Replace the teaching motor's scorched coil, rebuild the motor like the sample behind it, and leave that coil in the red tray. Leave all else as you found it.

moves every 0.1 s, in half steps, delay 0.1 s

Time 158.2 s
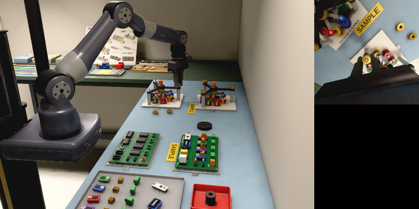C522 R521616599500600500421500439024e460526549

R498500499502618499500
R498500499500618500500
R498500499500610500500
R498500499500568500500
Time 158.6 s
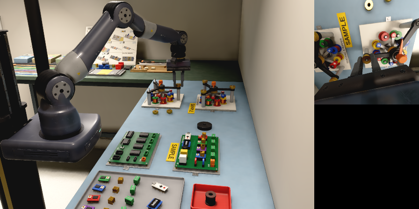C522 R521616599500600500403500522024e460526549

R498500499500516500510
R498498499500454500509
R498498499500406500500
R499498498500386500500
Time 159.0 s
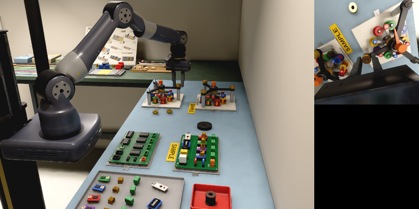C522 R521617599500600500401500517033e460526549

R499498498500382500500
R498498499500382500500
R498498499500384500500
R498498499500384500500
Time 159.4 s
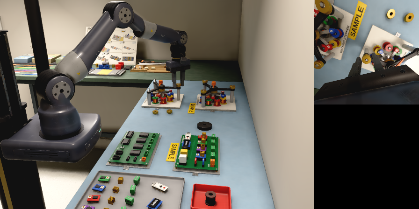C522 R521617599500600500425500434033e460526549

R499498498500384500500
R499498498500382500500
R499498498500382500500
R498498499500384500500
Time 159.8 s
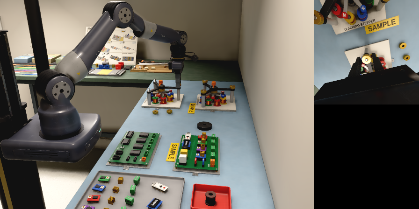C522 R521617599500600500505500400033e460526549

R498498499498384501500
R498498499498384501500
R498498499500382500500
R499498496500384500500
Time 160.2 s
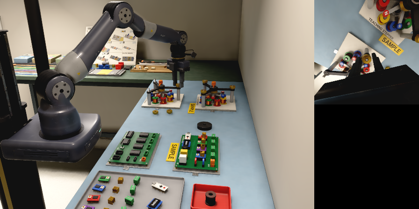C522 R521617599500600500580500440033e460526549

R499498496500382500500
R498498499500382500500
R498498499500382500500
R498498499500384500500
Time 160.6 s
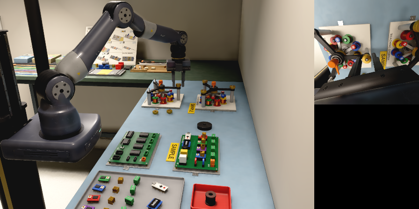C522 R521617599500600500597500526033e460525549

R499498498500384500500
R499498498499384498500
R498500499499382498500
R498498499500384500500
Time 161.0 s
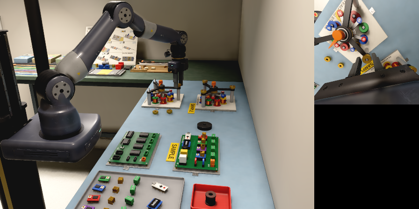C522 R521617599500600500541500591033e460525549

R499498498500390500467
R499498498500432500500
R498498499500476500500
hold
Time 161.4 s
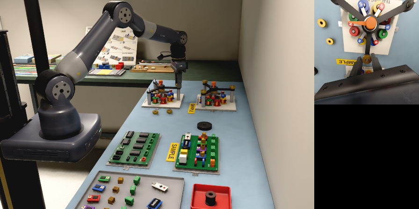C522 R521617599500600500479500598025e460525549

hold
hold
R498498499500550500500
R498498499500600500500
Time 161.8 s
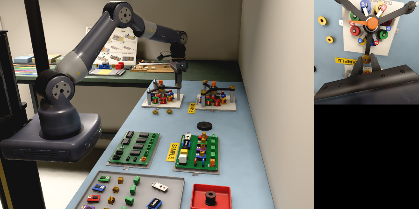C522 R521617599500600500493500600024e460526549

R498498499500618500500
R497498497500618500500
R499498496502618499500
R499498496502616499500
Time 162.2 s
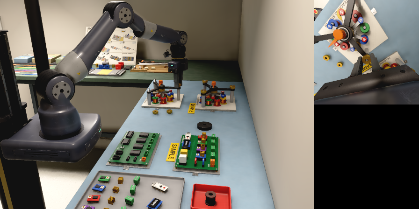C522 R521617599500600500573500568024e460526549

R497498497500616500500
R497498497500618500500
R497498497500618500500
R497498497500618500500
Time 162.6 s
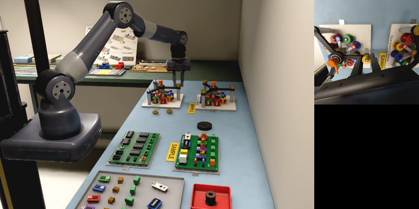C522 R521617599500600500599500486024e460526549

R497498497500618500500
R497498497501618498500
R497498497501616498500
R497498497500618500500
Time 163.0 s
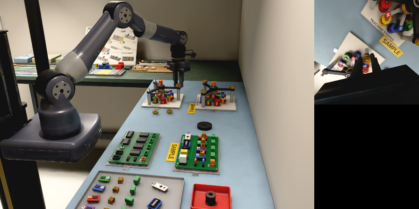C522 R521617599501600500551500414024e460525549

R497498497500618500500
R497498497500616500500
R495498497500616500500
R495498497502618499500
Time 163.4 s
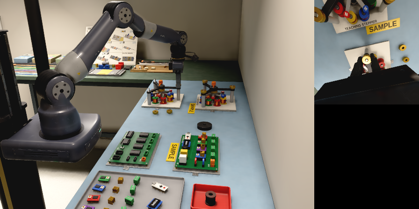C522 R521617599500600500465500406024e460526549

R495498497502618499500
R497498497502616499500
R498498499502618499500
R498498499502618499500
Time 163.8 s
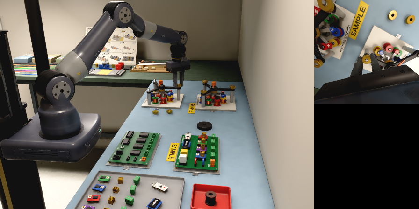C522 R521617599500600500405500468024e460526549

R498498499502618499500
R498498499502608499500
R498498499502566499500
R498498499500514500510
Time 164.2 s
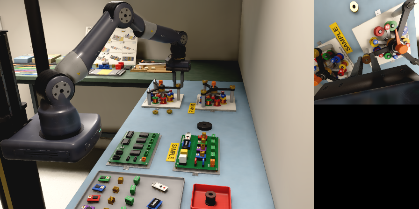C522 R521617599500600500408500540024e460526549

R498498499500454500509
R498498499500406500500
R498498499500388500500
R499498498500384500500
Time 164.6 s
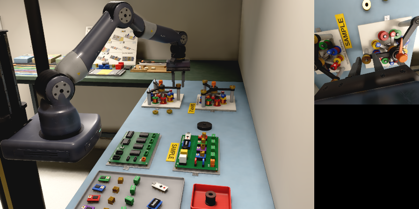C522 R521617599500600500401500485033e460526549

R499498498500382500500
R499498498500382500500
R498498499500382500500
R498498499500384500500
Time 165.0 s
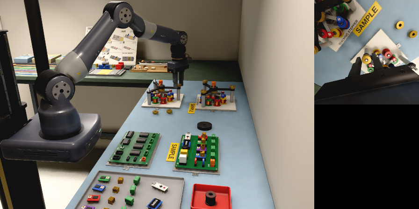C522 R521617599500600500451500413033e460526549

R498498499500384500500
R498498499500382500500
R498498499500382500500
R499498498499382498500
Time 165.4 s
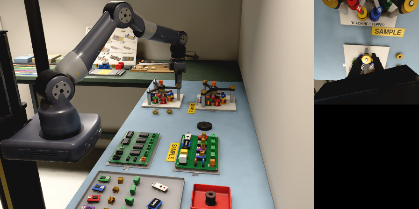C522 R521617599500600500537500407033e460526549

R499498498499384498500
R498498499498384501500
R498498499498384501500
R499498498500384500500
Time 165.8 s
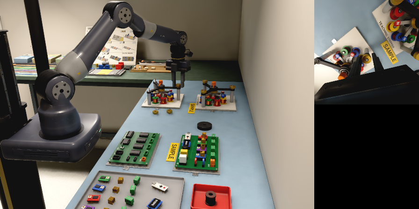C522 R521617599500600500595500470033e460526549

R499498498500382500500
R498498499500384500500
R498498499500384500500
R498498499500382500500
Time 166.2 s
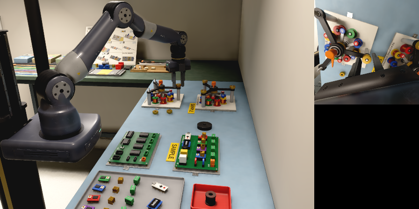C522 R521617599500600500583500555033e460526549

R499498498500382500500
R499498498499382498500
R497498497499382498500
R498498499498390501467
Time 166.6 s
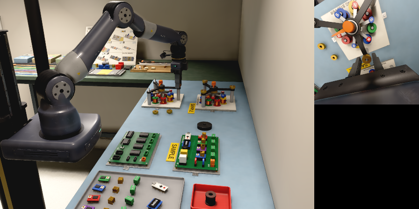C522 R521617599500600500509500600033e460525549

R499498498498432501500
R499500498500476500500
hold
R498500499500508500500
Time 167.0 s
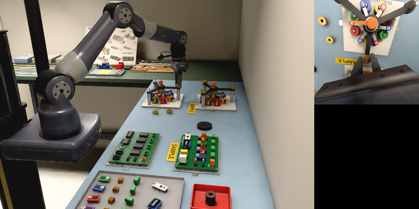C522 R521617599500600500478500598025e460526549

R498500499502550499500
R498500499502594499500
R497500497502614499500
R497500497502618499500
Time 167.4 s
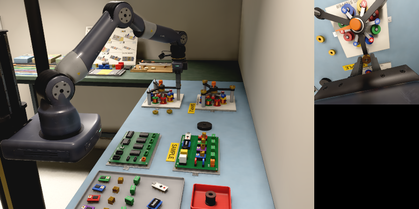C522 R521617599500600500536500593025e460526549

R497500497500618500500
R497500497500616500500
R497500497502618499500
R497500497502618499500
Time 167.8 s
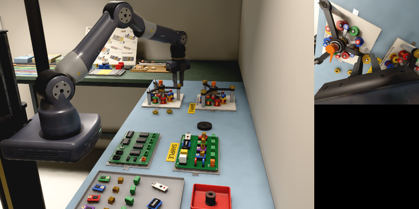C522 R521617599500600500595500531025e460526549

R497500497502618499500
R497500497500616500500
R497500497500618500500
R497500497502616499500
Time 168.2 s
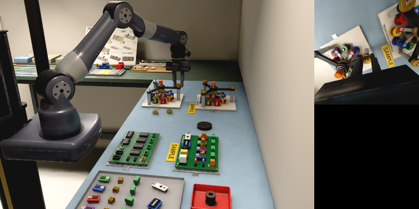C522 R521617599500600500583500445025e460526549

R497500497502618499500
R497500497500618500500
R497500497500618500500
R497500497500616500500
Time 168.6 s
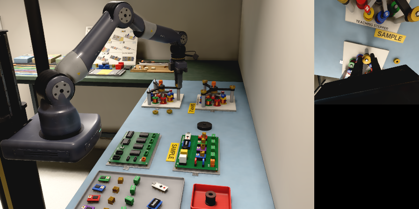C522 R521617599500600500508500400025e460526549

R497500497502616499500
R497500497502618499500
R497500497502620499500
R497500497502616499500
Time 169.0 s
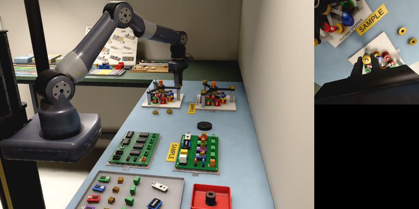C522 R521617599500600500428500430025e460526549

R497500497502618499500
R497500497500620500500
R497500497500622500500
R498498499502612499500
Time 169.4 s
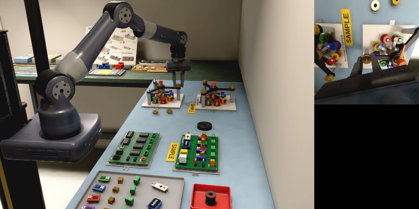C522 R521617599500600499401500513025e460526549

R498498499502568499500
R498498499500528500500
hold
hold
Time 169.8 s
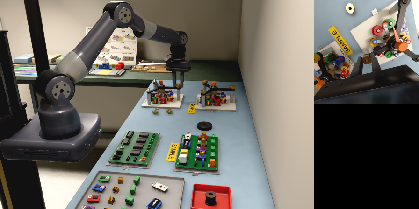C522 R521617598500600500409500541025e460526549

R498498499502502499510
R498498499502502499508
hold
R500498500500500500500
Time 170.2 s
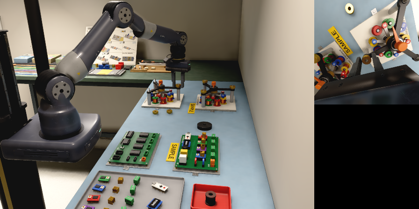C522 R521617599500600500409500542033e460525549

hold
hold
hold
R497482497
R497468495500496500504
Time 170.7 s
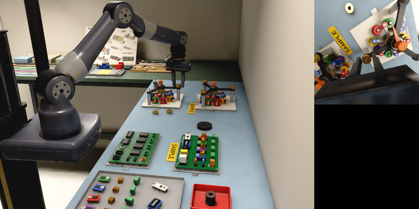C522 R521617599500600500409500542033e460525549

R490468480500476500500
R483480461500452500500
R479498444500424500500
R476516434500402500500
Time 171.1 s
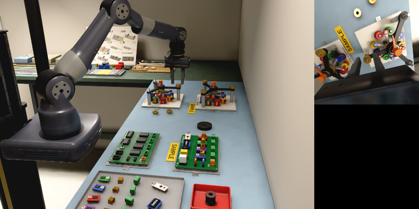C522 R519612593500600500401500517037e457519544

R473526431498392501500
R474528432498390501500
R474530432500388500500
R474530434500390500500
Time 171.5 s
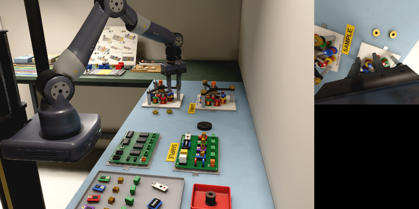C522 R513618578500600500420500440037e454513537

R476532442500390500500
R481530451498390501500
R486528464498390501500
R489526476500394500500
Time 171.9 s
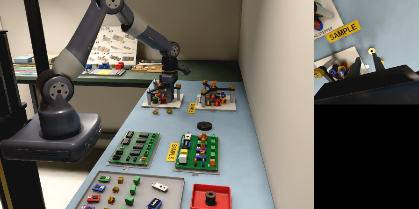C522 R509625566500600500492500400037e454511533

R494522485500414500500
R496514491500436500500
R499506496500466500500
hold
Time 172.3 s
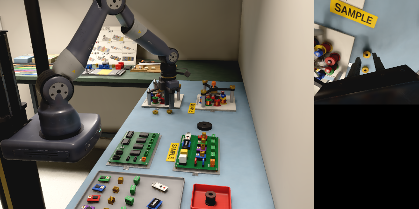C522 R508629564500600500548500412037e455512533

hold
hold
R498498499
hold
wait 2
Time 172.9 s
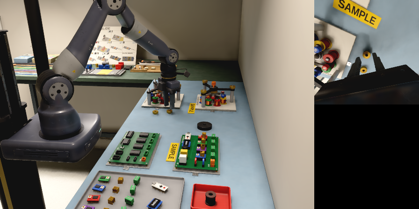C522 R508629564500600500549500413037e455512533

R499512498
R500526500
R500530500
R498526499
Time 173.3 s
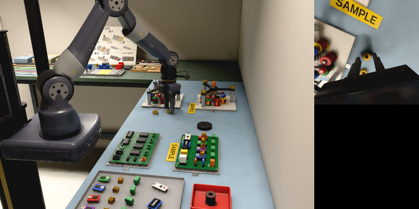C522 R508634564500600500549500413037e457514534

R497516497
hold
R499498498
R499498498500500500463
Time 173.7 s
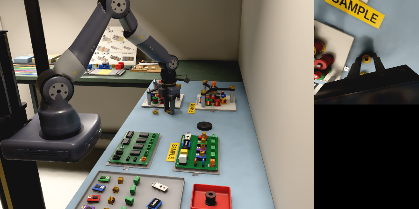C522 R508636564500600500549500413037e458515535

hold
hold
hold
hold
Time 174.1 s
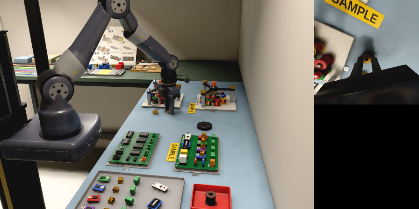C522 R508636564500600500549500413025e458515535

hold
R498492501
R498484501500496500500
R498466501500478500500
R499448502499456498500
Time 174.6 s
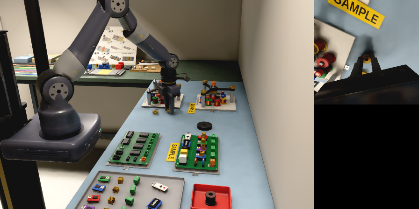C522 R508633564500600500556500417025e457514534

R493430514499430498500
R489420530500410500500
R486426549498402501500
R482436565498398501500
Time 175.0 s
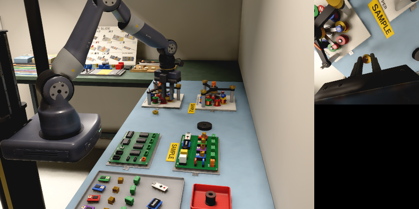C522 R506617571501600500594499466025e449508533

R477450577500398500500
R476462583501398502500
R475470585500400500500
R476474587500400500500
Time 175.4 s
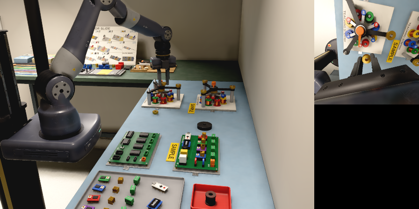C522 R501608589500600500591500542025e445509540

R476474587500400500500
R476474587500398500500
R474480588500400500500
R476490587500400500500
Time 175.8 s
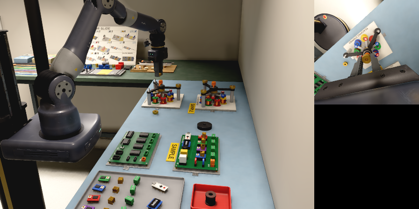C522 R496603609500600499536500593025e444514549

R477508578500398500500
R483526560501402502500
R489536536501420502500
R494536516502444499500
